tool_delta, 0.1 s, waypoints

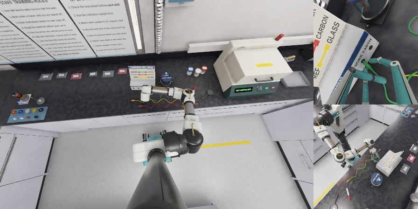R -104 1056 588, 0 75 66, -1 66 -75, 47, tips 0 54 155, 16 9 199, -15 9 199. Base. Camera 1107, 0 93 36, 100 0 0

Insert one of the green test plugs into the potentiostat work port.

R499506495500500500499t500500500i500500500m500500500 B500500500
